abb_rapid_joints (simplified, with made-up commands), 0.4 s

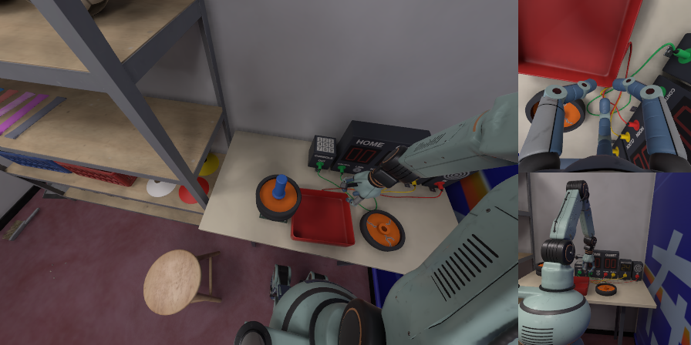R joints 14 20 127 21 23 -21, 379 -68 888, 10 9 -99, 98 -20 8, 29, tips 0 -22 146, 20 11 147, -19 12 146. Torso joints 272. Base. Camera 39 224 1506, 51 10 -86, 20 -98 0
MoveAbsJ [13.5,19.6,126.7,21.0,22.9,-21.2], v10, fine, tool0;
g_MoveTo 28.9;
Set_thumb [0.0,-22.3,146.4];
Set_index [19.7,10.9,146.6];
Set_middle [-19.4,11.6,146.4];
Set_torso [271.9];
Set_base [0.0,0.0,0.0];

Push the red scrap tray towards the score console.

MoveAbsJ [1.8,17.5,129.3,4.8,24.2,-6.3], v200, fine, tool0;
g_MoveTo 29.0;
Set_thumb [0.0,-22.9,146.5];
Set_index [20.0,11.4,147.1];
Set_middle [-19.5,11.9,146.5];
